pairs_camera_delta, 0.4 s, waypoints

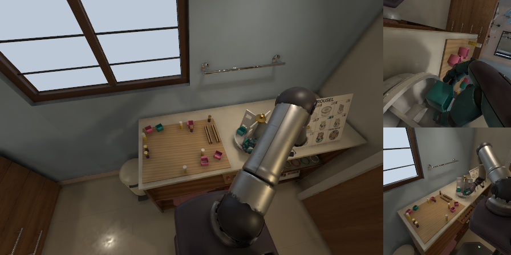R 332 95 897, -40 -18 90, -76 62 -21, 56, tips 14 11 125, 24 82 126, 6 82 125, -10 41 61, -21 39 56. Base. Head -11 52. Camera 852, 0 -61 -79

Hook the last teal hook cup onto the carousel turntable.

position x=+3 y=-12 z=-62 rotation rx=-0.1 ry=-4.3 rz=-10.4 grip=+2 thumb thumb_x=+1 thumb_y=-1 thumb_z=+0 index index_x=+0 index_y=+2 index_z=+0 middle middle_x=+0 middle_y=+2 middle_z=+0 ring ring_x=+0 ring_y=-2 ring_z=+5 little little_x=+0 little_y=+0 little_z=+4 | base forward=+0 left=+0 turn_left=+0.0 | head pan=+0.2 tilt=+0.0
